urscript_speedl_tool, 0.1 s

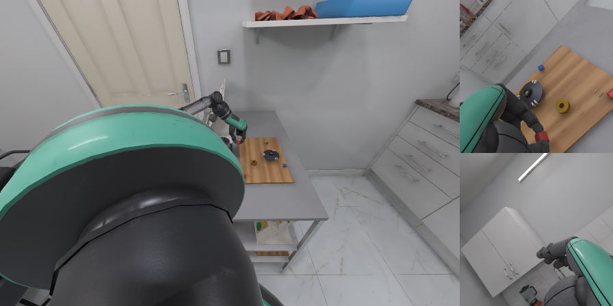R 554 -74 -81, 47 -4 88, 80 -40 -45, 96, tips 15 -12 123, 21 106 124, 4 106 125, -13 107 122, -28 104 102. L 27 435 597, 1 100 4, -99 0 16, 2, tips 15 -35 124, 16 -59 125, 7 -45 63, -10 -43 56, -22 -42 51. Base. Head 63 40. Camera 568, -2 65 76, 100 3 0

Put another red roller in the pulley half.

speedl(in_tool([0.000, 0.000, 0.000, 0.00, 0.00, 0.00]), a=5) # right
rq_move(0) # right
set_thumb([0.000, 0.000, 0.000]) # right
set_index([0.000, 0.000, 0.000]) # right
set_middle([0.000, 0.000, 0.000]) # right
set_ring([0.000, 0.000, 0.000]) # right
set_little([0.000, 0.000, 0.000]) # right
speedl(in_tool([-0.054, 0.186, -0.017, 0.00, 0.42, -0.45]), a=5) # left
rq_move(254) # left
set_thumb([0.000, 0.000, 0.000]) # left
set_index([0.000, 0.000, 0.000]) # left
set_middle([0.000, 0.000, 0.000]) # left
set_ring([0.000, 0.000, 0.000]) # left
set_little([0.000, 0.000, 0.000]) # left
set_base([0.000, 0.000, 0.00])
set_head([0.00, 0.00])
